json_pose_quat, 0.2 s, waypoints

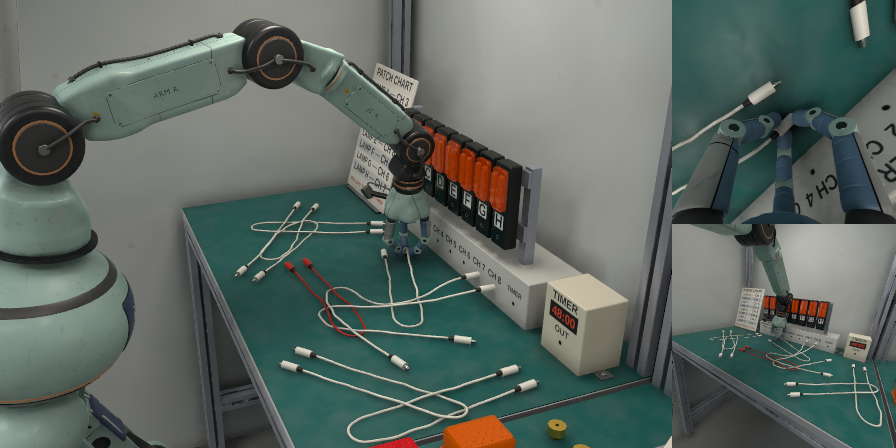R 639 124 18, 6 17 -98, 98 19 9, 14, tips 0 -12 146, 17 9 145, -11 7 146. Base. Camera 23 -1136 681, 32 86 -40, 94 -35 -2
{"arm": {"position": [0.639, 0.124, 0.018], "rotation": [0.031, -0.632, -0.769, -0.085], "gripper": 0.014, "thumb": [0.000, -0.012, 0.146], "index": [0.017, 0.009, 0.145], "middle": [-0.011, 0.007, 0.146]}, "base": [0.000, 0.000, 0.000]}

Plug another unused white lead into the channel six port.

{"arm": {"position": [0.638, 0.122, 0.017], "rotation": [0.031, -0.632, -0.770, -0.082], "gripper": 0.001, "thumb": [0.000, -0.002, 0.141], "index": [0.005, 0.002, 0.140], "middle": [0.001, 0.000, 0.139]}}
